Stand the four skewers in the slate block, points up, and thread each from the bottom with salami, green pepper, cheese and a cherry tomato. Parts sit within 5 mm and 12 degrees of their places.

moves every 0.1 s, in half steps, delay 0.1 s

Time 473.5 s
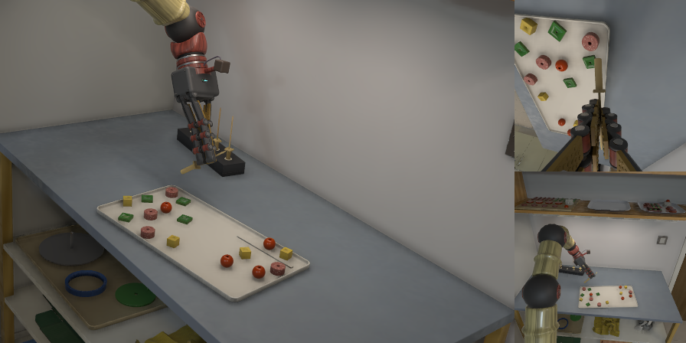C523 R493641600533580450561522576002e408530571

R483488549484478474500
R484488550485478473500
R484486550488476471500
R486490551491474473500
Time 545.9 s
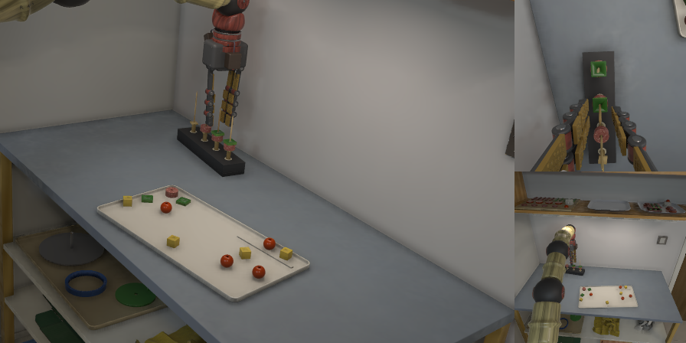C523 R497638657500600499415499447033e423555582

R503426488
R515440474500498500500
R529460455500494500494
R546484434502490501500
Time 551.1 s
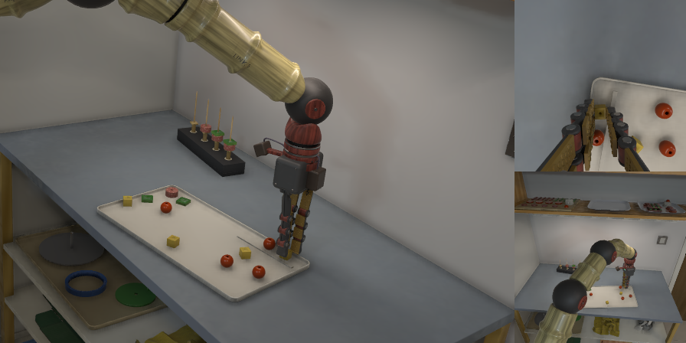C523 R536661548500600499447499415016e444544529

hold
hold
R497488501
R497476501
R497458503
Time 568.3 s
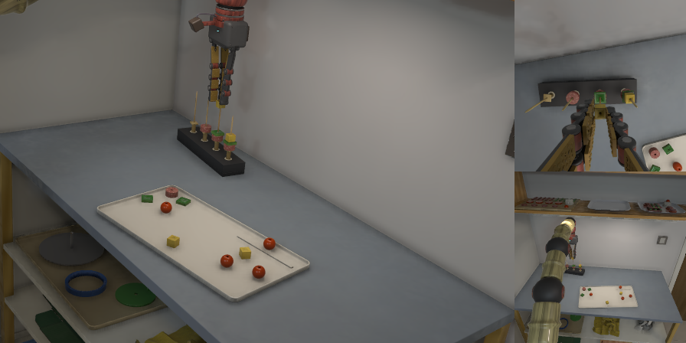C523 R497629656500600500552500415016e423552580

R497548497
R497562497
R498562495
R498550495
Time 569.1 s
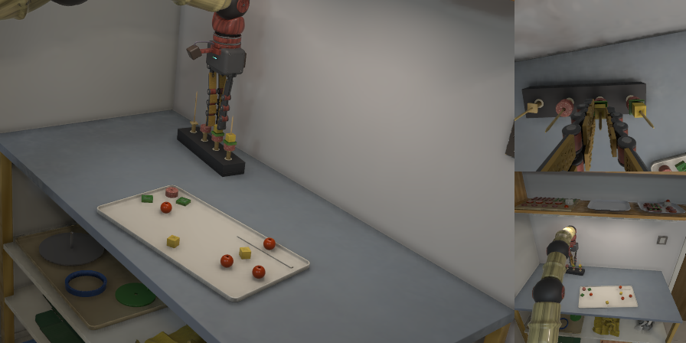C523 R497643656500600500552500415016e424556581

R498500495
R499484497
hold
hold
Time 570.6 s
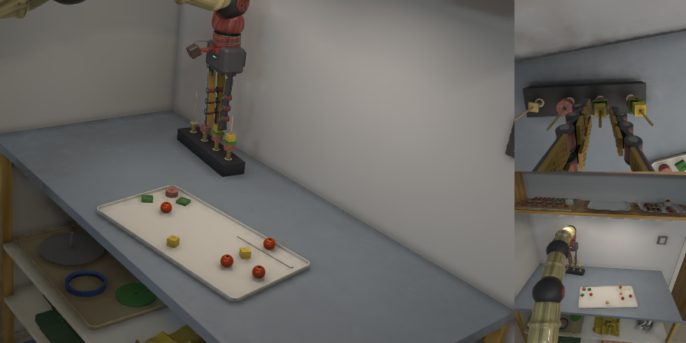C523 R496641655500600500552500415027e423554581

R463474474
R451472467
R446476461
R452484453501502498500
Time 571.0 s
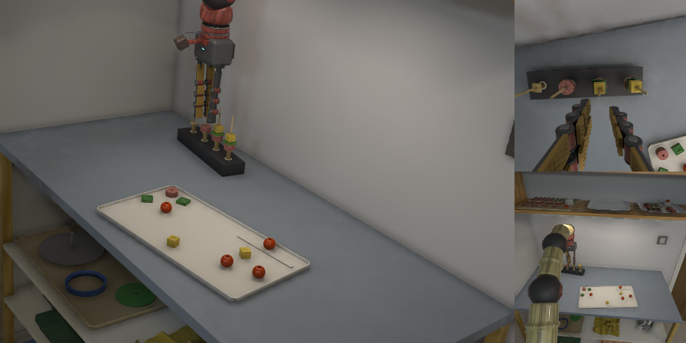C523 R487637649501600500552500415027e416540575

R461492441502504494506
R470502424505504493500
R476510409506506491500
R482518398506506490500
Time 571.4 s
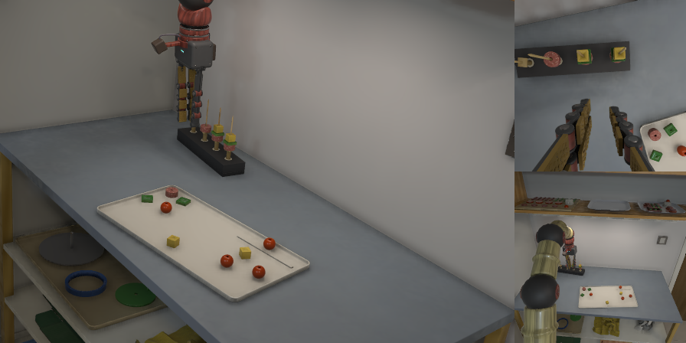C523 R480638634506600504549500413027e408525564

R485520397504504489500
R488522396504504491500
R491522398504504489500
R492522396505504487500
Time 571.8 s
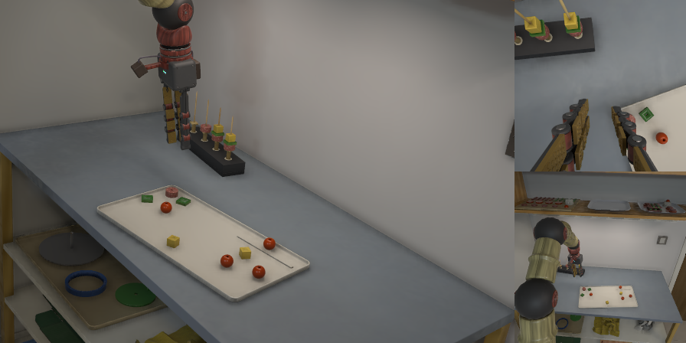C523 R478643613515599508547500412033e401516550

R489522397505502487500
R491522399507502488500
R491522404507504488500
R493518415504504489500
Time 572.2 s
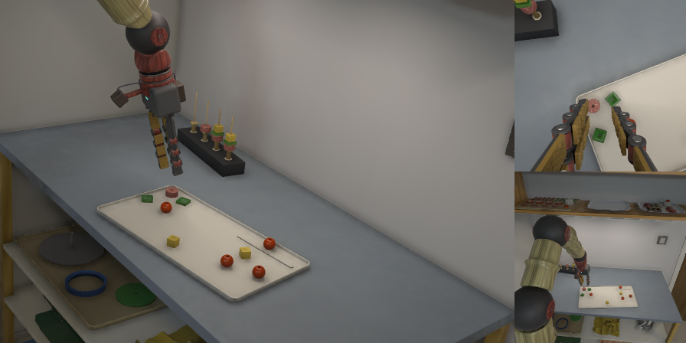C523 R476649592524596513545501411033e396510538

R493514431504502491500
R495508453502500494500
R497504471
R499500487
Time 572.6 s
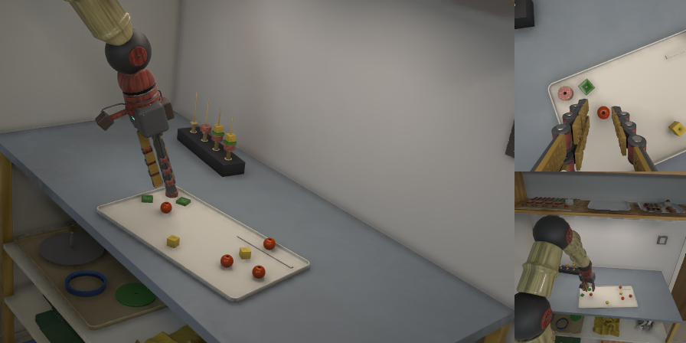C523 R475651581529595515544501410033e394509533

hold
hold
R499496497501500498500
hold
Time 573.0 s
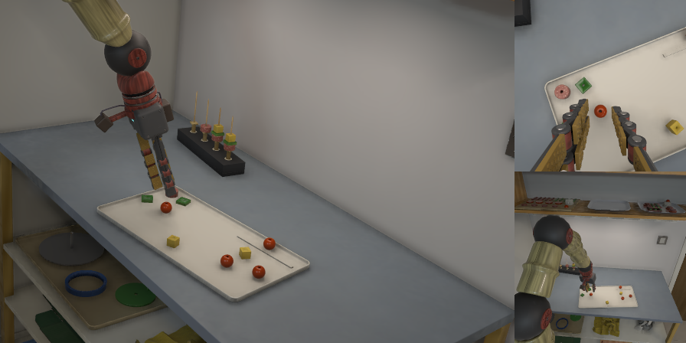C523 R475652580529595515544500410033e394509533

R499496497
hold
hold
R500498500
hold
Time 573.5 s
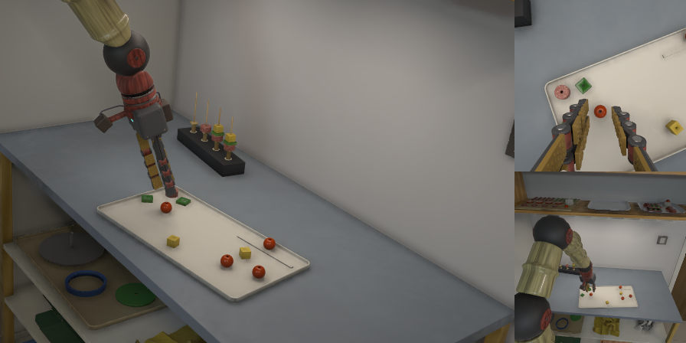C523 R475652581529594515544500410033e394509533

R501498498
hold
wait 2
R498506499
R498518499
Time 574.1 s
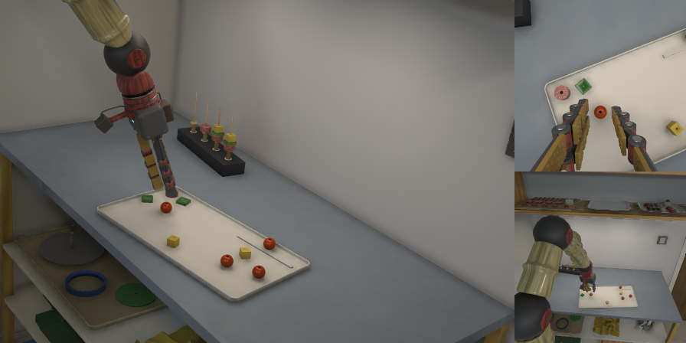C523 R475652581529594515544500410033e394509533

R498532499499502502500
R499538497
R497536497500500500500
R497524497
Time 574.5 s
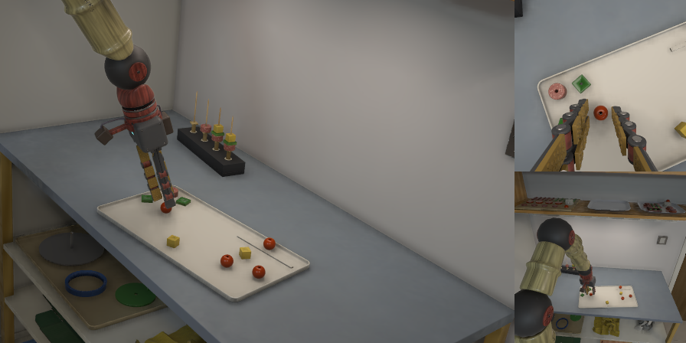C523 R475660581528595514544500410033e398513536

R499510497
hold
hold
R499496497500500500485
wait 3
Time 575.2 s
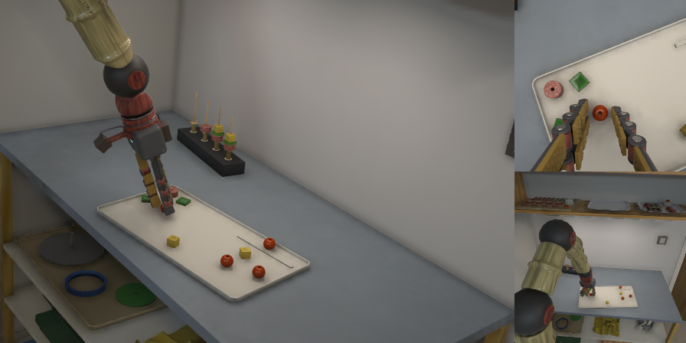C523 R475662581529595514544500410033e399514537

hold
hold
hold
hold
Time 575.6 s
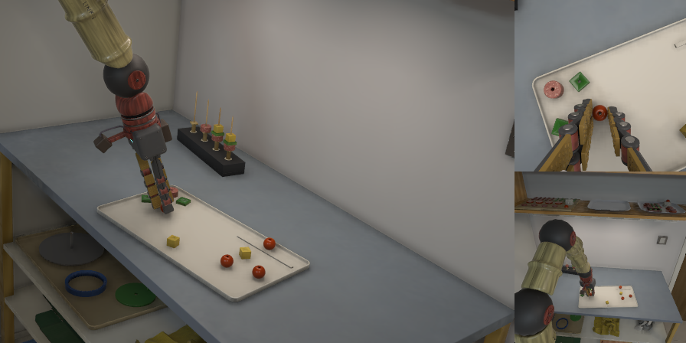C523 R475662581529595514544500410021e399514537

hold
hold
R498488499
R498478499
R500458500
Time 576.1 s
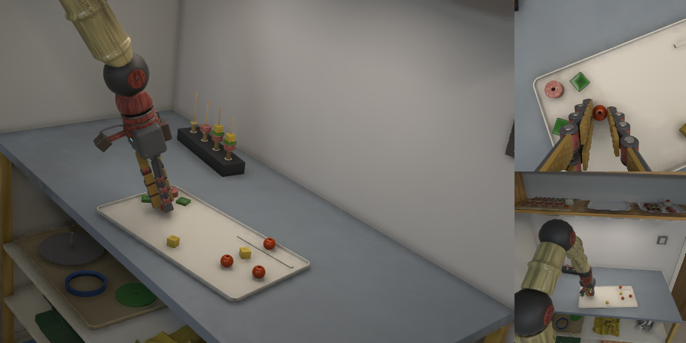C523 R475660581529595514544500410021e398513536

R502446505
R507440516
R506448524
R506460522
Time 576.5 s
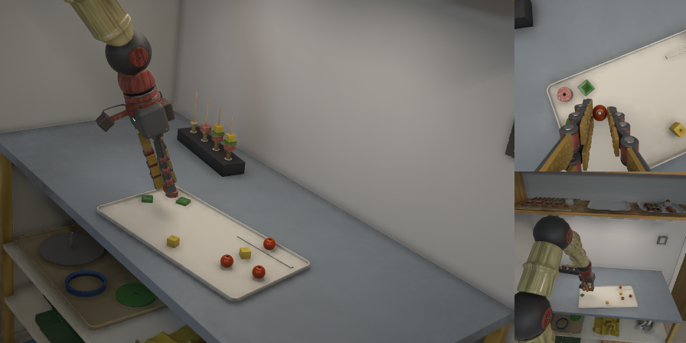C523 R476649584529595514544500410021e393509534

R504474512
R502486505
hold
hold
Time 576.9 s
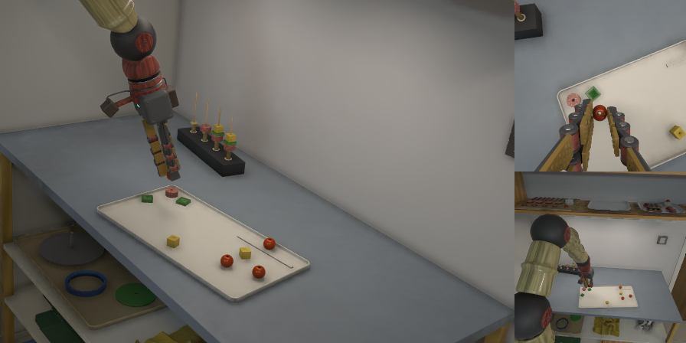C523 R477646586529595514544500410021e393508534

hold
R502494505
R506490517
R511482537500498500500
R513478553
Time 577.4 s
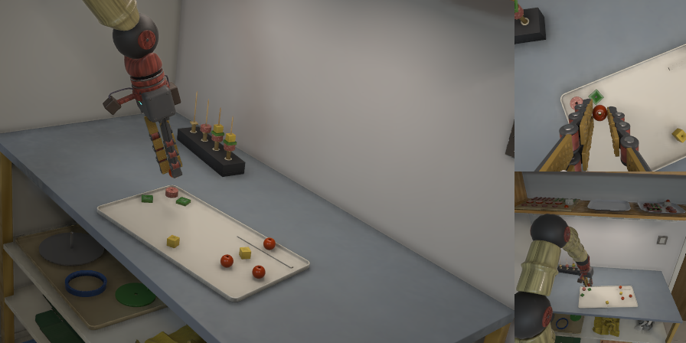C523 R478645590529595514544500410021e393509536

R519470572500496500500
R524466587
R527462595502496501500
R526462597502496501500
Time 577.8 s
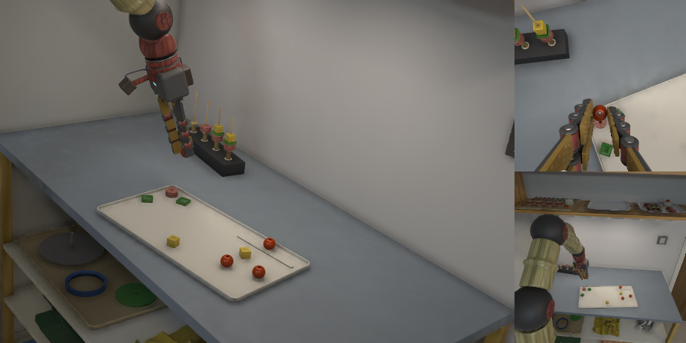C523 R483638608528595514546500411021e397511544

R527460595503496499500
R525460594503494499500
R525460594
R525460594501496498500
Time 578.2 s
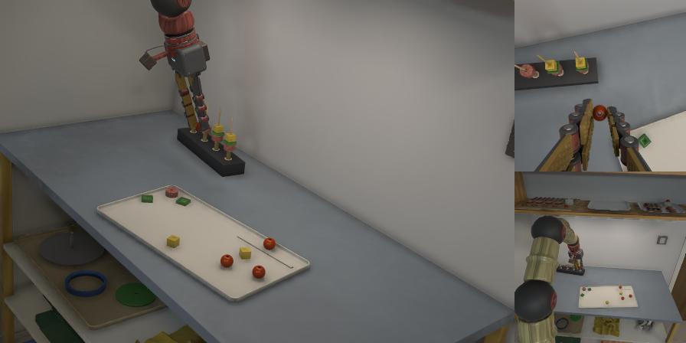C523 R489631629527595515549500413021e401516554

R527462595501496498500
R526464592503496499500
R520468579503496499500
R516472562503496499500
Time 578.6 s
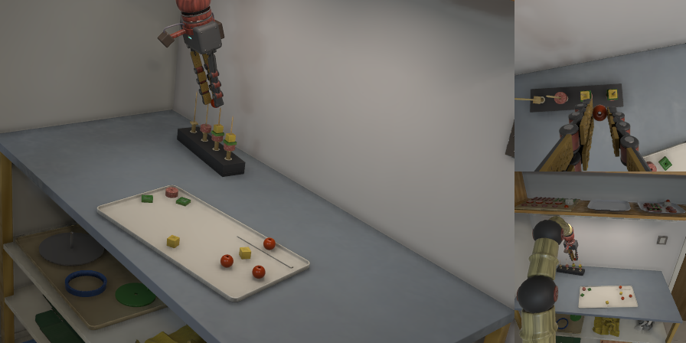C523 R494624649527595516551500414021e406524565

R512478541
R507484524
hold
hold
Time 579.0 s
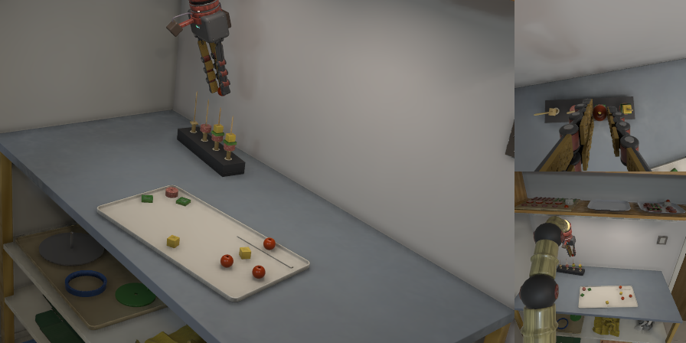C523 R496621655527595517552500415021e408527569

hold
R499496497501500498500
R499498497
R499506497
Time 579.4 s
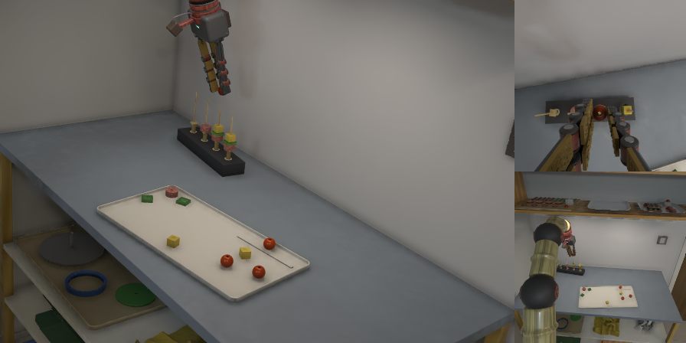C523 R496621655528594517552500415021e408527568

R500516496
R500526496
R499528497
R499524497
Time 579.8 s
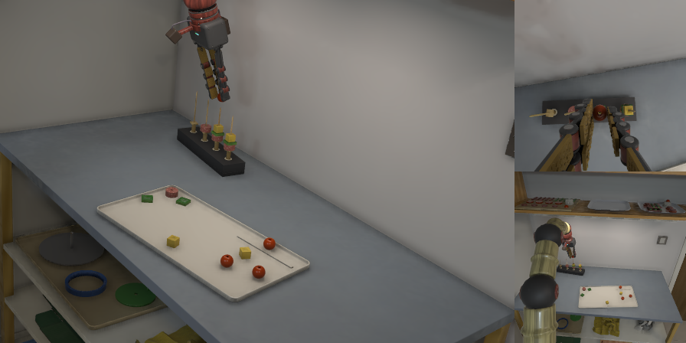C523 R496627655528595517552500415021e408529569

R499522497
R499526497
R497534497
R497546497
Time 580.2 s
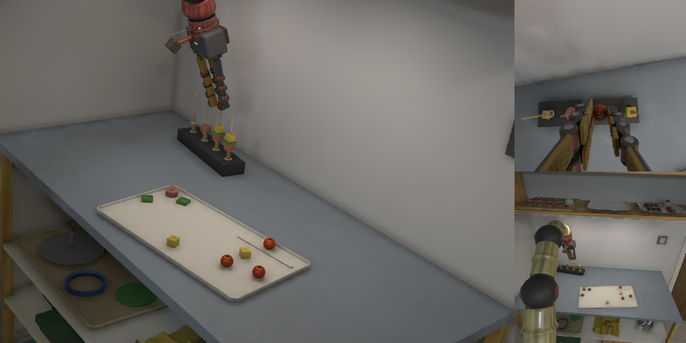C523 R496632655529594518552500415021e409531570

R497556497
R497548497
R498532495499500502512
R498514495
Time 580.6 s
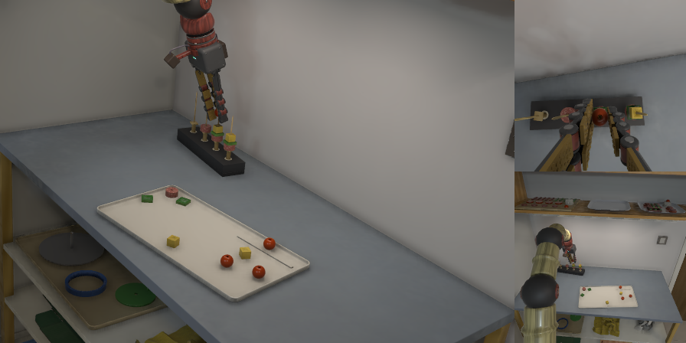C523 R497639655528594518552500415020e410534571

R496506494
hold
R499494497
hold
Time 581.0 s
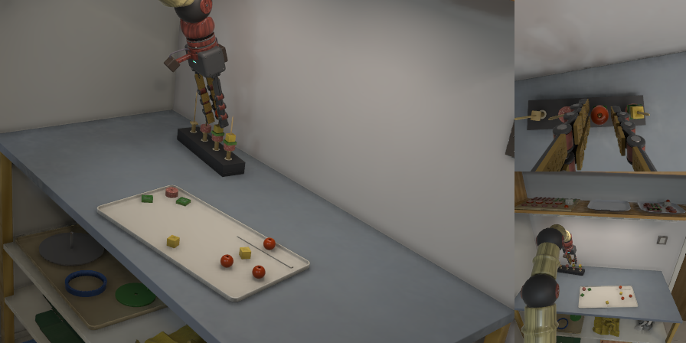C523 R496641655528595517552500415033e411534572

hold
hold
hold
hold
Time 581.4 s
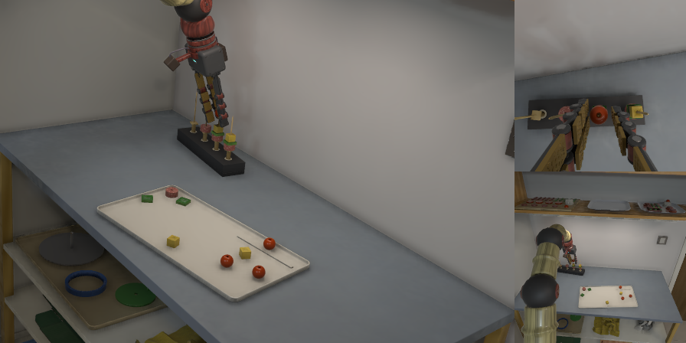C523 R496640655528595517552500415033e411534571

hold
R499492497499500502500
R498488499495500507500
R500482500493500512500
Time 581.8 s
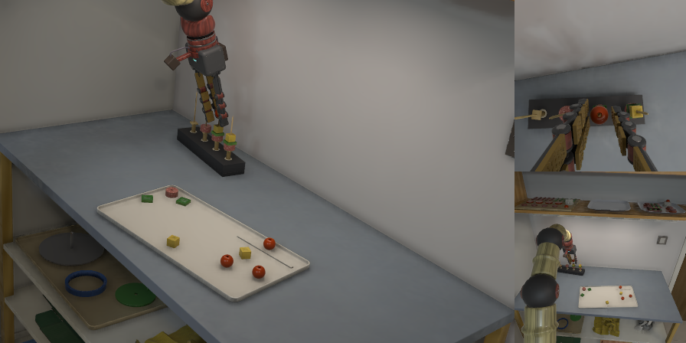C523 R496640655526595516552500415033e411535572

R502476501491500516500
R501474498489500517500
R501472498489500517500
R498474499489498517500
